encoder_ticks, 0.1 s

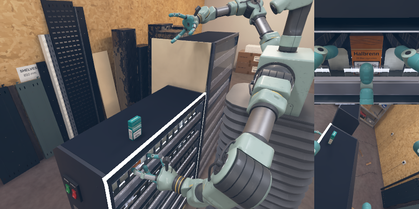R joints 145 36 -140 97 17 44 164, 525 -49 527, 23 93 -29, 97 -21 12, 142, tips 0 -82 147, 71 41 147, -71 41 147. L joints 3 80 -70 109 -60 -74 -71, 401 458 48, 100 -4 -9, 1 -87 50, 63, tips 0 54 146, 47 -28 147, 8 5 130. Torso joints 406. Camera 57 902 616, 48 -76 -45, -85 -53 0
3703,2462,456,3155,2240,2551,3914,142,0,-82,147,71,41,147,-71,41,147,2086,2958,1254,3287,1364,1210,1245,63,0,54,146,47,-28,147,8,5,130,406

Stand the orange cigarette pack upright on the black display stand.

3704,2462,456,3156,2240,2551,3914,142,0,-82,147,71,41,147,-71,41,147,2124,2939,1269,3265,1364,1272,1214,63,0,54,146,47,-28,147,8,4,131,406
